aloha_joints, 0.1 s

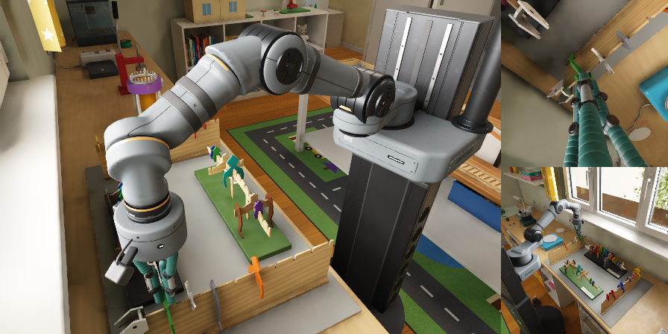R joints -9 11 58 60 -20 72 82, 705 5 184, 2 -1 -100, -97 24 -2, 8. Torso joints 797. Base. Camera 832 391 710, -53 -63 -56, -76 65 0
[-0.157, 0.194, 1.009, 1.047, -0.354, 1.254, 1.433, 0.06, 0.797, 0.000, 0.000, 0.000]

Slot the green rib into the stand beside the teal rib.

[-0.146, 0.182, 0.962, 1.033, -0.380, 1.327, 1.408, 0.00, 0.797, 0.000, 0.000, 0.000]
